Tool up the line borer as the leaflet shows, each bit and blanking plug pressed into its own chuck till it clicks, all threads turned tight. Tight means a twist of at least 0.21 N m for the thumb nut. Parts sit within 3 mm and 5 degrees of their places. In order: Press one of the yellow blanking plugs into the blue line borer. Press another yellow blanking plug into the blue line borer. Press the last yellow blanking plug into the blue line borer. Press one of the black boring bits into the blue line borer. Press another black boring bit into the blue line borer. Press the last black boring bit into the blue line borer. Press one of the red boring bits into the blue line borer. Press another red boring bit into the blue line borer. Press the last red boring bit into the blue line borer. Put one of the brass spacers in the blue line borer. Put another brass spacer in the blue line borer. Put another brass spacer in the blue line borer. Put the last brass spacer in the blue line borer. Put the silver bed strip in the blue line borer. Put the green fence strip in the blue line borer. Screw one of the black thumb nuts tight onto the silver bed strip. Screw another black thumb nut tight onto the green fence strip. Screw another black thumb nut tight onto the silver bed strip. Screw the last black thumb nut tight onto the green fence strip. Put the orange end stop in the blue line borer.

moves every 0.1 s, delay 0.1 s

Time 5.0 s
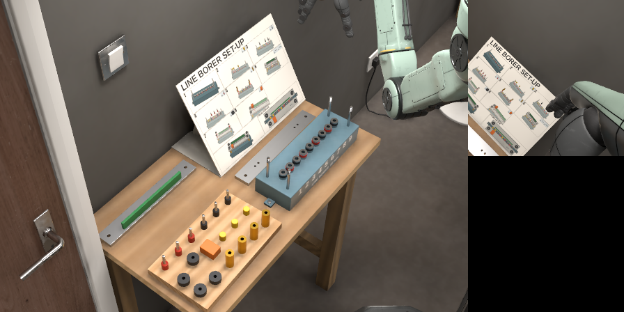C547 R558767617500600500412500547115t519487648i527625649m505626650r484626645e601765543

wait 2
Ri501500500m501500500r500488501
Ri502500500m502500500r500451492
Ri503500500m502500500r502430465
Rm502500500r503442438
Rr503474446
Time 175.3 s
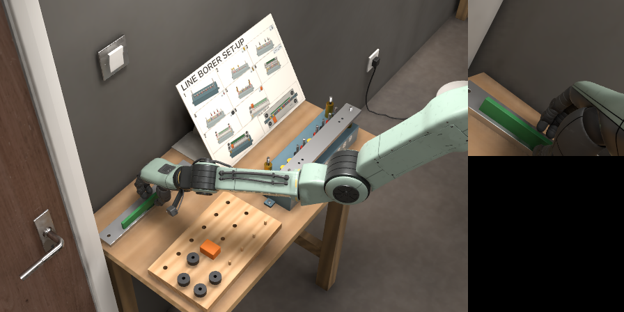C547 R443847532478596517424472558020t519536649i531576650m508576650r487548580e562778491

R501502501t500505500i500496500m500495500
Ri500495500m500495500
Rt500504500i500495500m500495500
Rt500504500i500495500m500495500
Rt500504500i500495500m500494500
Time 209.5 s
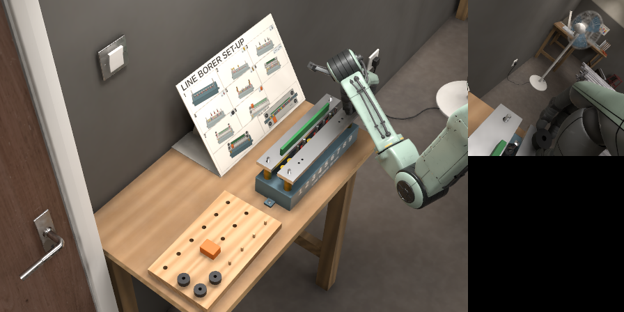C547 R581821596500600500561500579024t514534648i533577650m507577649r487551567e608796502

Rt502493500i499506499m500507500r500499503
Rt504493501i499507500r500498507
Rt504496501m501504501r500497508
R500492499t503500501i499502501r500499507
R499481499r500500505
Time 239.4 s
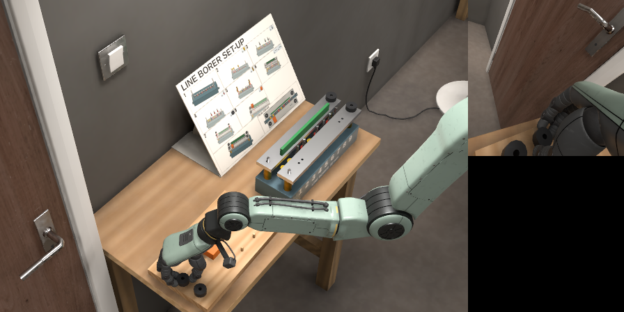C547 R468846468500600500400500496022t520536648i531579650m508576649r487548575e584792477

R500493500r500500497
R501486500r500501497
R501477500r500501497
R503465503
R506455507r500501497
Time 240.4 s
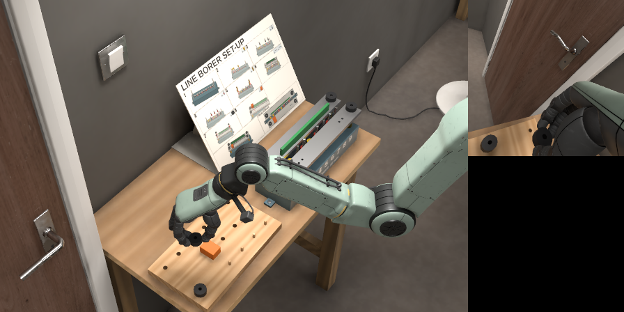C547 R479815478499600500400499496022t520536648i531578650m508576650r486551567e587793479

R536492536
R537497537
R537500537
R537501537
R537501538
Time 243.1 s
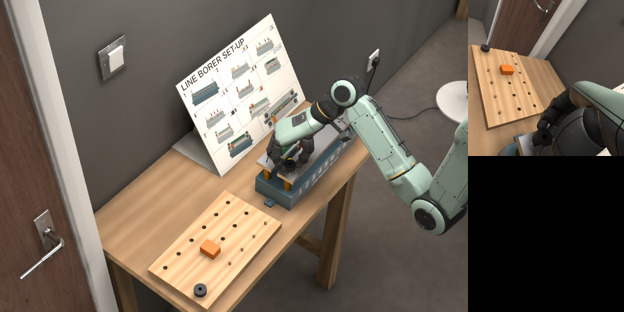C547 R534817537500600500400500496022t519536648i531578650m508576650r486552567e616799486

R500508499
hold
hold
hold
hold
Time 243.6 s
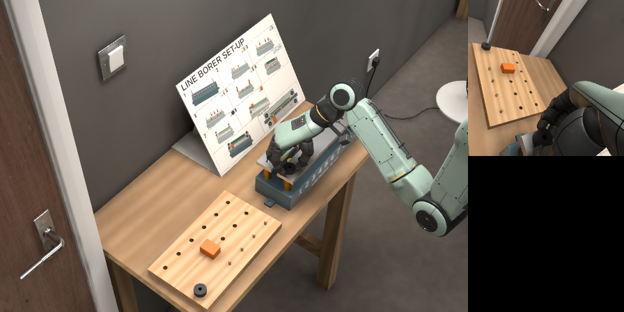C547 R534820536500600500400500496022t519536648i531578650m508576650r486552567e617799485

hold
Rt501507499i499496499m500497499
Rt500501500i500501500m500500501
Rt500499500m500501500
R500498500500500501500
R499498500500500506500t500499500i500501500m500501499
R497497499500501512500
R497496498500501514500t500496499i500505500m500505500r500500501
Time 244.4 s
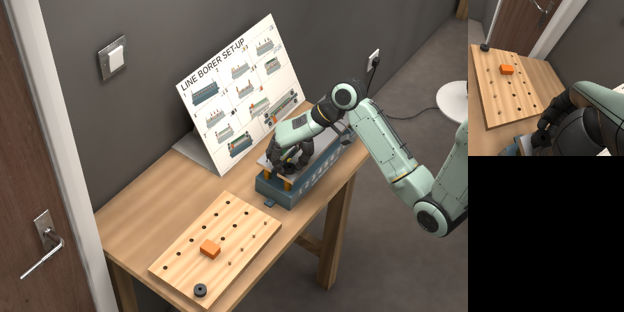C547 R534819536496600500400496495026t519533649i531579650m508577650r486552567e618799485

R496497497500500513500t501495499i500506500m500508500r500498505
R492499490500500509500t502497499r500499506
R487500483t503500499i500502500r500499506
R481501486r501499506
R476502495t503508499r501498505
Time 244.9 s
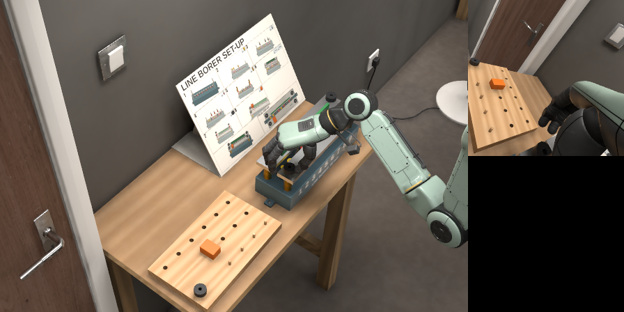C547 R530818532478597500403478496048t518519649i531586650m508585650r486551573e624800478

R478502508t500510499r500498504
R485501519t498509500
R497500524t494506500
R509501523t492500500r500500501
R519501515t493495501
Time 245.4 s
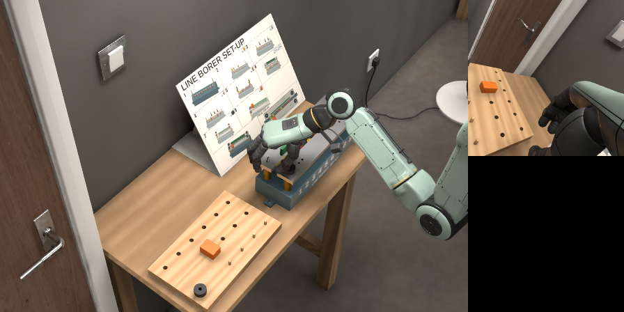C547 R521818536478597500403478497033t524534647i531586650m508586650r486548579e618799484

R524501504t495492501
R521501491t498490502
R514501481t501490502
R504502477t504492502
R493502477t508497501
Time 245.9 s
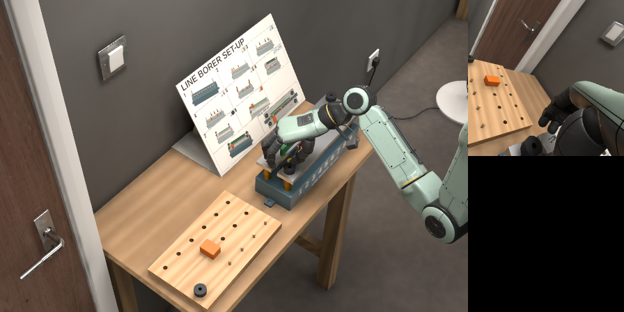C547 R531818537477597500403477496041t511525648i531586650m508586650r486548580e622800480

R482502484t509503500
R476502495t508508500
R478501509t504511499
R484501519t500511499
R497500523t495508499
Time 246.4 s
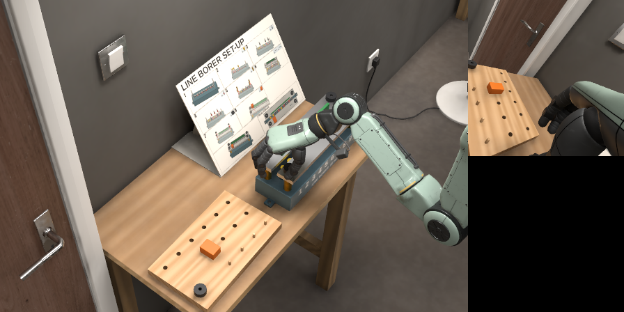C547 R523818532478598500403478496044t526522649i531586650m508586650r486548580e621800481

R509500523t492503499
R518501515t491497500
R524502504t493492501
R522501491t496489502
R515501481t500488502
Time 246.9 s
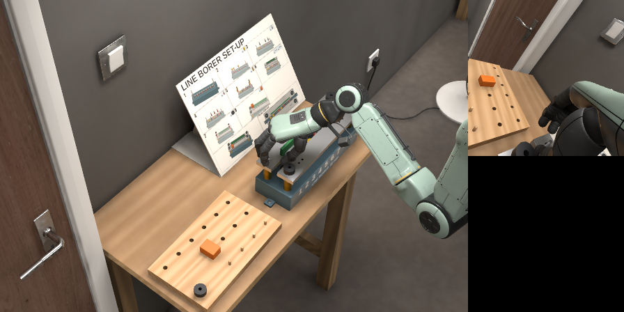C547 R527818541477597500403477497030t517536647i531586650m508586650r486548580e619800483

R504502476t505490501
R492502477t509496501
R482502485t510502501
R476502495t507507500
R478501508t503510499
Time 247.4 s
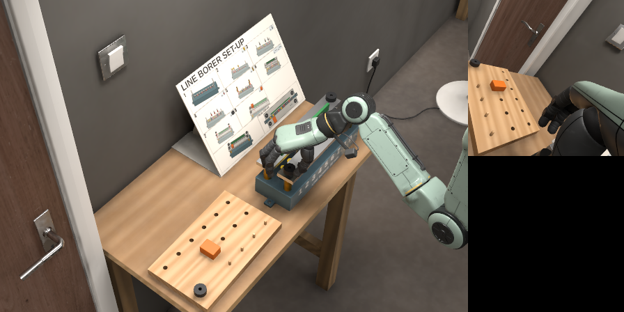C547 R528818531478597500403478496051t520516649i531586650m508586650r486548580e624800478

R485501519t499511499
R497500523t495508499
R509500523t492503500
R519501515t492497500
R524502505t493492501
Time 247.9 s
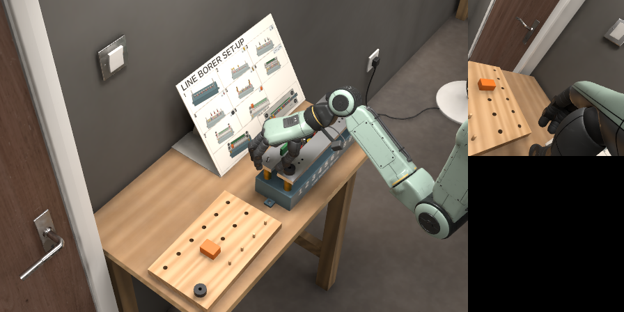C547 R522818539477597500403477497031t524536647i531586650m508586650r486548580e618799485

R521502491t496489502
R515501481t500488502
R504501476t504491502
R492502476t508496501
R482502485t510502501
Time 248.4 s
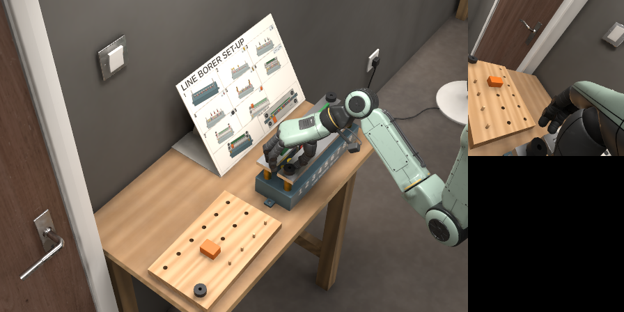C547 R531818535477597500403477496046t511521649i531586650m508586650r486548580e624800478

R476502496t508508500
R478502509t504511499
R484501519t499511499
R497500523t495508499
R509500524t492503500
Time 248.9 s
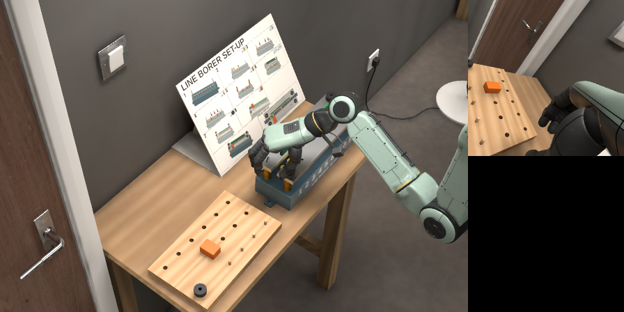C547 R521819534478597499403478497039t528528649i531586650m508586650r486548580e619800482

R519501516t492497500
R525501505t494493501
R523501490t497490501
R516501480t499490501
R504502475t503492501
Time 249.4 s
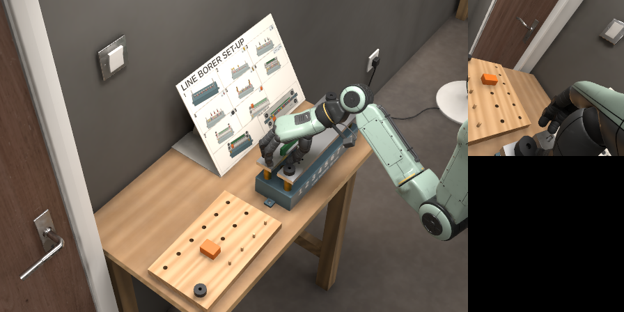C547 R530819540477597500403477496035t515531648i531586650m508586650r486548580e621800481

R491502475t506497501
R480502484t508501501
R474502495t507506500
R477501509t503508500
R485500520t499509499
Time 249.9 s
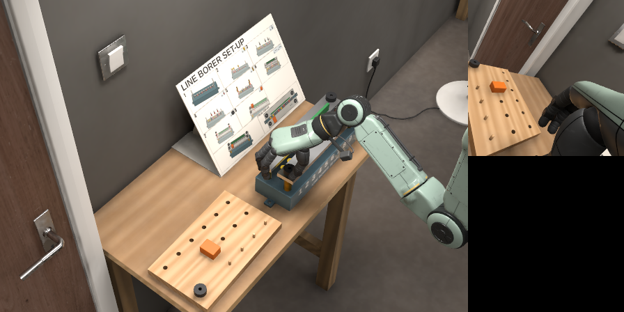C547 R525819530478597500403478496047t522519649i531586650m508586650r486548580e623800479

R497500526t495506499
R509500526
R520501517t492497500
R526501505t494493501
R523501489t496492501
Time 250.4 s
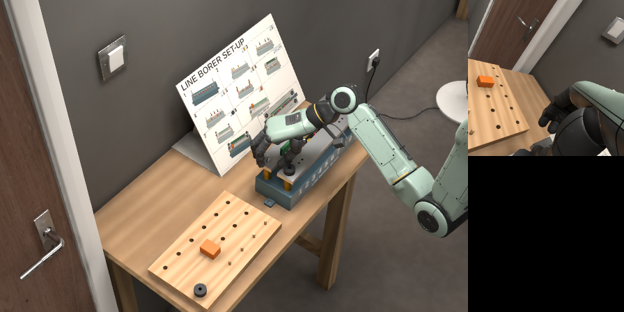C547 R525819541477597500403477497032t520534647i531586650m508586650r486548580e618799485

R515500479t499493501
R503500476t503496501
R491501476t507499501
R480501485t507503500
R474501496t506507500
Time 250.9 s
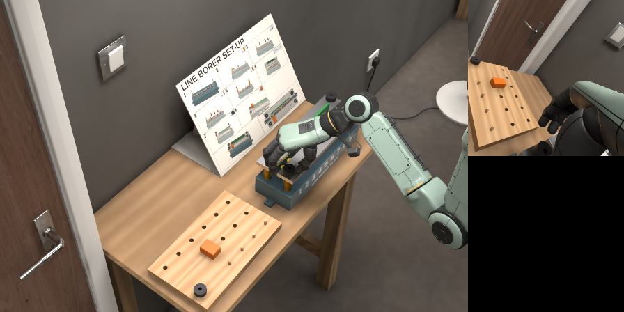C547 R530819532477597500403478496048t515519649i531586650m508586650r486548580e625800477

R476500510t502509499
R484501520t499508499
R497500525t495505499
R510500525t492500500
R520501516t493496501
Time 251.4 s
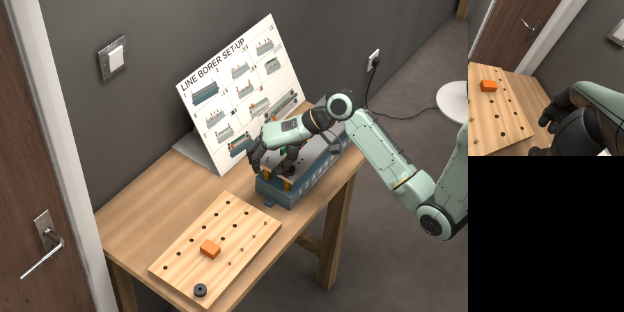C547 R521819536478597500403478497034t525533648i531586650m508586650r486548580e618799484

R526500505t495493501
R527500491t498492501
R524499483t501493501
R514499486t502495501
Rt502499500
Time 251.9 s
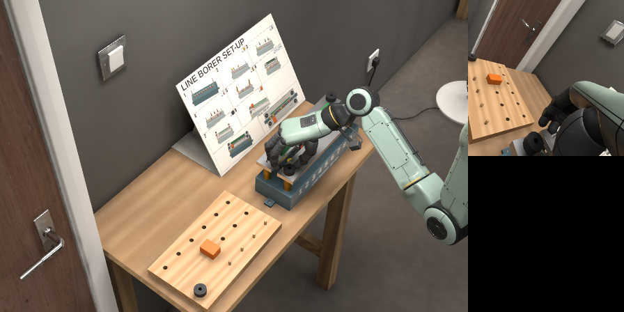C547 R534819537477597500403477496040t517527649i531586650m508586650r486548580e623800479

Rt502501500
hold
R499501500500500499500t501503500i500498500m500498500
R498502500500500493500t501506500i500494500m500495500
R497504500500499488500
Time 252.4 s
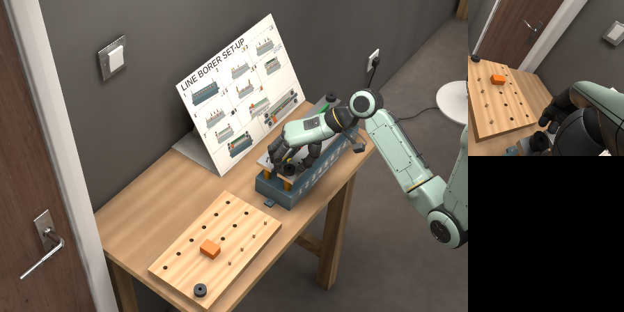C547 R534819536478598500403478496040t519526649i531585650m508585650r486548580e624800478

R495505501500499486500t500505500i500494500m500495500
R495505501500500486500t500504500i500494500m500495500
R497502500500500491500t500501500i500494500m500495500
Rt500499500i500494500m500495500
Ri500499500m500495500
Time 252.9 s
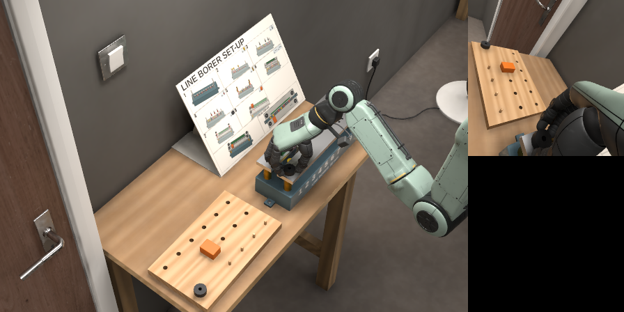C547 R533821536500600500400500496026t520531649i531576650m508577650r486548580e617799485

Rm500495500
Rm500495500
R501500500500501500500t501509498i499493498m500498498r500500499
R501500500500508500500t502522494i498487496m500493496r500500497
R501500500500516500500t503532489i497482494m499487493r500500496
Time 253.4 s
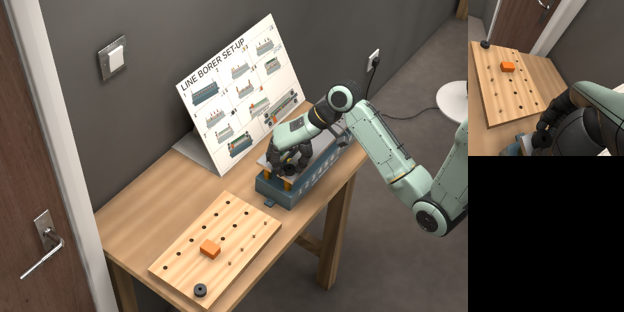C547 R533821536500600500400500498023t519532649i531575650m508573650r486548579e617799485

R501499500500519500500t504533488i497481493m499485493r500500496
R500499500500519500500t506532489r500500496
R500499500500518500500r500500497
R501499500501518500500t508532489i497483494r500501497
R501499500501519500500t509532489r500501497
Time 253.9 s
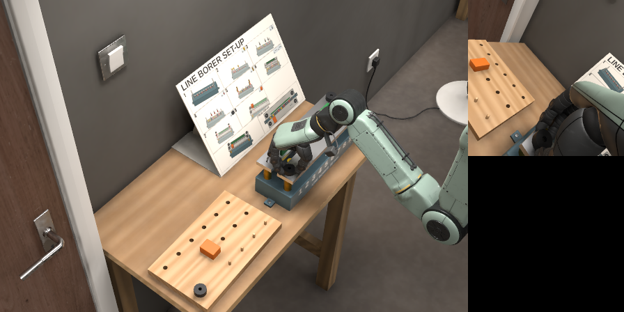C547 R534821536501600499405501532020t515534648i531573650m508573649r486548573e621800480

R501499500500519500500
R501499500500519500500t510532489m499484493r500501497
R501499500500519500500
R501499500500519500500
R500499500501519500500t512533489r500502498
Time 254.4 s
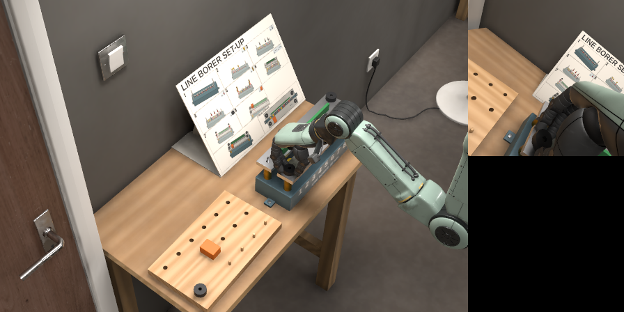C547 R534821536500600499423501564020t515534648i532573650m509573650r486550569e625800477

R500499499501519500500
R501499500500520500500
R500499500499520500500t514533488m498483491
R500499500500520499500
R500499500500519499500t516533488i496484494m497482491
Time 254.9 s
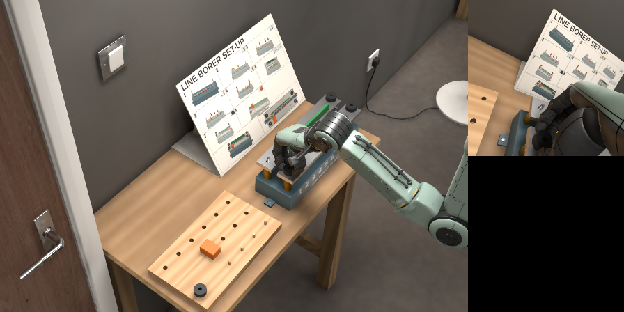C547 R534821536500600500451500587020t513534648i532572650m509574650r486552567e624800478

R500499500500518500500
R500499499500512500500t518533488
Rt519533488i495483493m500487494
R499499500
hold
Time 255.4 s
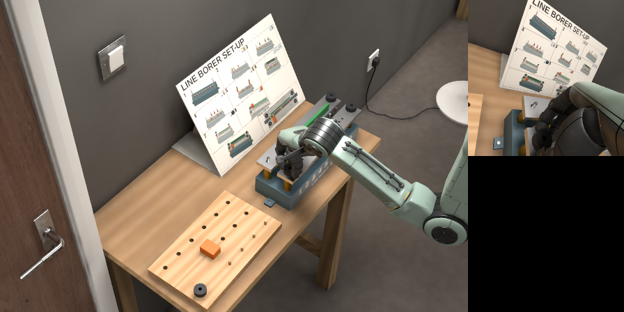C547 R534821536500600500469500595017t512535648i532573650m506570648r486552567e620800479

Rt515525493i497486495m500490496
Rt506509499i499495499m500497499
R499498500t500499500i501500500m500501500
Ri500501500
hold
Rt501500500i499501500m500501500
Rt502498500i499503500m500503500
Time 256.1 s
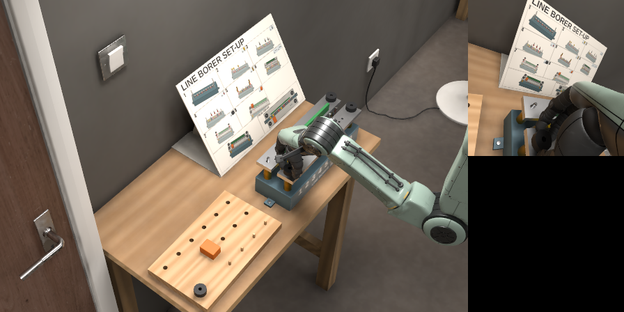C547 R534821536500600500470500595022t511532648i532575650m506572649r486552567e620800479

Rt504494500i499508499m500508500r500498503
Rt507493500i499510499m501512500r500497507
Rt506496501i500506500r500497508
Rt504500500i500502500m501504500r500499507
R500495500t502502500r500500505
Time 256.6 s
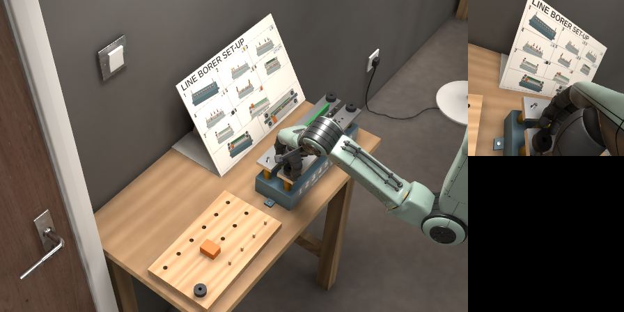C547 R534821536500600500470500595040t518526648i531585650m507585649r486548575e620800480

R500484499t501502500m501499501r500500504
R497478496500499500500
R492481488500498500500
R484487478500496500500
R474494466499493500500
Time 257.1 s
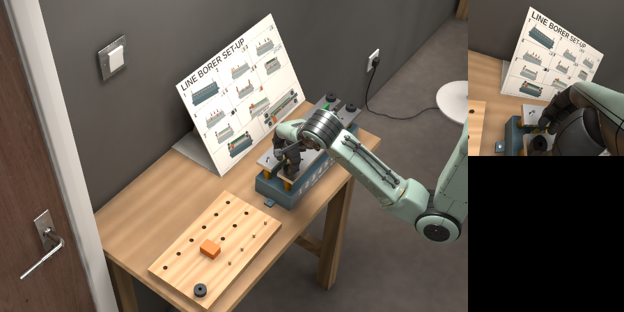C547 R531813533500600500468500595037t519528648i531584650m508584650r486548580e616799481

R468499459499491499500
R467500457500491499500
R467500456500491500500
R467500456499491501500
R467500456498491501500
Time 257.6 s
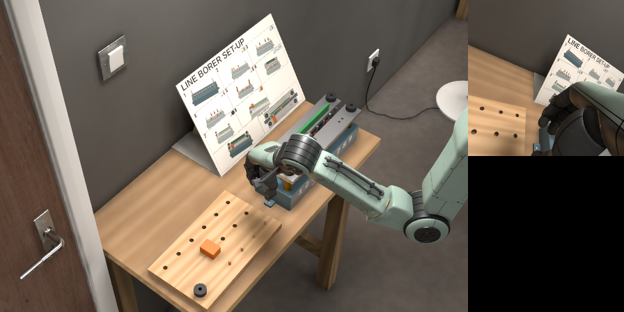C547 R514812509501600501453499588037t519528648i531584650m508584650r486548580e607798479

R466500456499491500500
R466500456499491500500
R467500456499491501500
R467502456499490501500
R467505456499489500500
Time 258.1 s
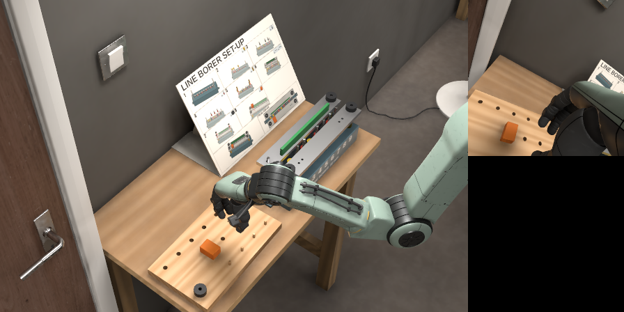C547 R496812484501600501438500579037t519528648i531584650m508584650r486548580e594795474

R469512458499489500500
R471523463499490501500
R476533469499493501500
R482543477
R489548486
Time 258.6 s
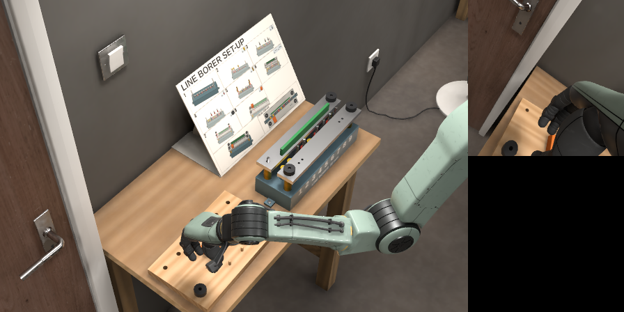C547 R481824463501600500426501567037t519528648i531584650m508584650r486548580e585792468

R495548493
R499541498
R501529501
R501517502
hold
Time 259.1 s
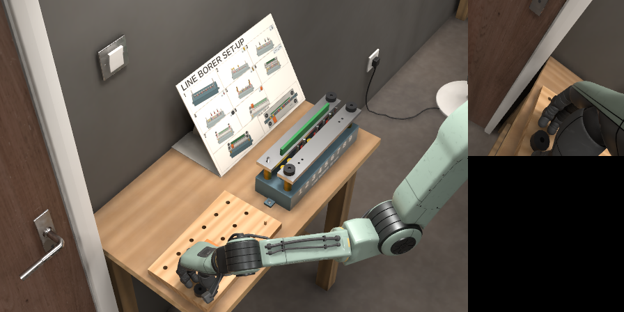C547 R479845460501600500426501567037t519528648i531584650m508584650r486548580e586792467

R500501501
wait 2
R500501500t500502500i500498500m500496499
R500502499t500504500i500496500m500494499
R500501499501500501500i500496500m500495500
Rt500504500i500496500m500496500
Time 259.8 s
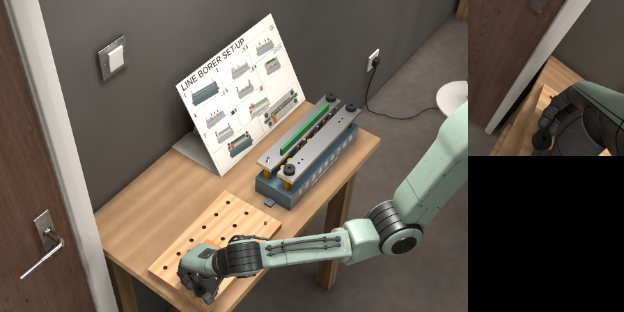C547 R479846460501600500426501567033t520530648i531582650m508580649r486548580e587792467

R500500500500500500500t500503500i500496500m500496500
Rt500503500i500496500m500495500
Rt500499500i500496500m500501500
Rt500503500i499499500m500499500
Rt501509498i499498499m500497498r500500498
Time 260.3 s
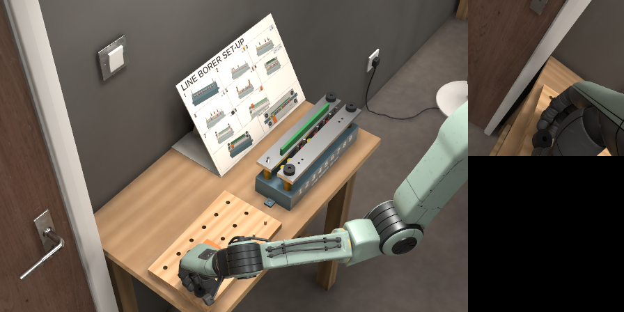C547 R479846460500600500426500568025t520532649i531577650m508576650r486548580e587792467

Rt501512497i499497499m500495498r500500496
R500499500t501509498m500496499
R500497500t500509498i499495499m500496499r500500496
R500495500r500500497
R500493500t500510498i499494499m499494498r500501497
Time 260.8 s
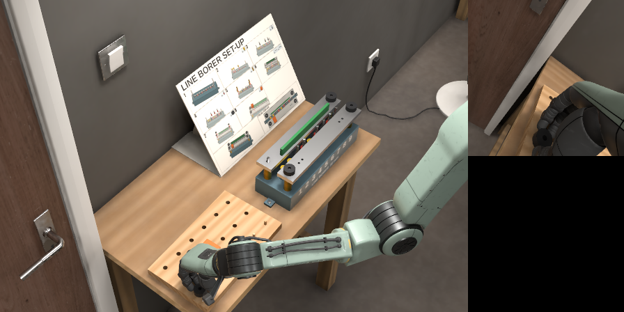C547 R479846460500600500426500568023t520535648i531578650m508576650r486548575e587792467

R500486500r500501497
R501477501t501511497r500501497
R502465505i500494498r500501497
R504455509t501512497m500494498r500501497
R508453516t501514497i499493498
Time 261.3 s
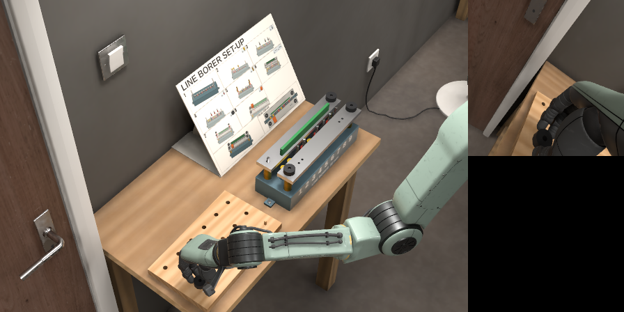C547 R479835461500600500426500567022t520534648i531577650m508575650r486550570e587792467

R512458525t501515496i499492498m500493497r500501498
R516467534
R520475540t501514496
R523485544
R523492546
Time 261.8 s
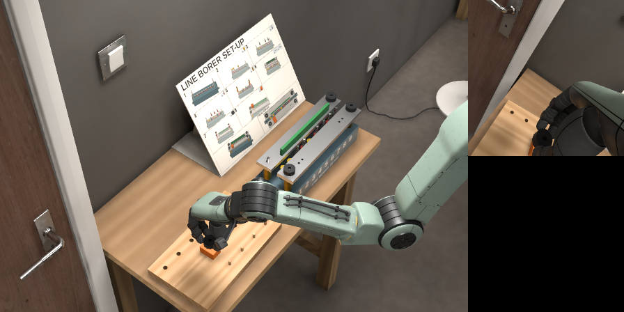C547 R487814476499600500426500567022t520535648i531577650m508575650r486551567e589794472

R523498547
R523500547
R523500546
R524500547
R524500547
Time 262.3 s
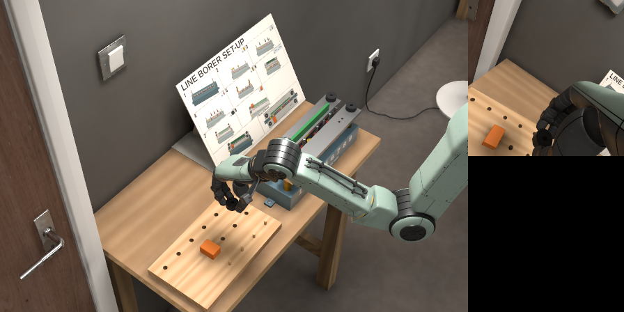C547 R499812502500600500426500567022t520535648i531577650m508575649r486551567e599797480

R523500547
R523500546
R523500546
R523500545
R522500543
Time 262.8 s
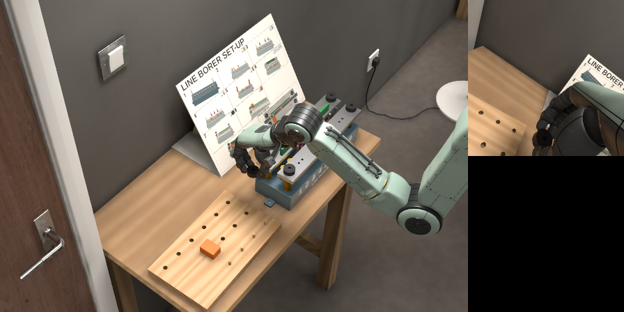C547 R512812529500600500426500567022t520535648i531577650m508575649r486551567e606798485

R518502536
R513504526
R507508514
R503511505
R501507501
